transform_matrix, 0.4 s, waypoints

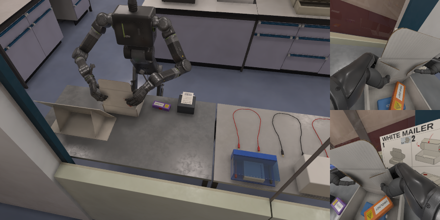R 528 -83 169, 3 82 -57, 100 -3 0, 3, tips 17 40 121, 22 58 124, 4 59 123, -12 64 121, -27 60 109. L 532 65 169, -2 -82 -57, -100 3 0, 15, tips 16 -33 122, 21 -61 124, 4 -67 125, -12 -68 121, -28 -64 109. Base. Camera 1490 496 1236, -64 -12 -76, -17 99 -2
right matrix: 0.016 1.000 0.027 0.528 0.566 -0.031 0.824 -0.083 0.824 0.002 -0.566 0.169; gripper: 0.003; thumb: 0.017 0.040 0.121; index: 0.022 0.058 0.124; middle: 0.004 0.059 0.123; ring: -0.012 0.064 0.121; little: -0.027 0.060 0.109
left matrix: -0.019 -1.000 -0.023 0.532 -0.573 0.029 -0.819 0.065 0.819 -0.002 -0.573 0.169; gripper: 0.015; thumb: 0.016 -0.033 0.122; index: 0.021 -0.061 0.124; middle: 0.004 -0.067 0.125; ring: -0.012 -0.068 0.121; little: -0.028 -0.064 0.109
base: 0.000 0.000 0.000

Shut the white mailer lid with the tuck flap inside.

right matrix: 0.017 1.000 0.026 0.528 0.566 -0.031 0.824 -0.082 0.824 0.001 -0.566 0.169; gripper: 0.000; thumb: 0.016 0.059 0.113; index: 0.020 0.038 0.116; middle: 0.005 0.052 0.121; ring: -0.012 0.062 0.121; little: -0.027 0.057 0.109
left matrix: -0.019 -1.000 -0.022 0.533 -0.573 0.029 -0.819 0.065 0.819 -0.002 -0.573 0.168; gripper: 0.000; thumb: 0.017 -0.044 0.119; index: 0.020 -0.052 0.122; middle: 0.004 -0.061 0.123; ring: -0.012 -0.067 0.121; little: -0.028 -0.061 0.109
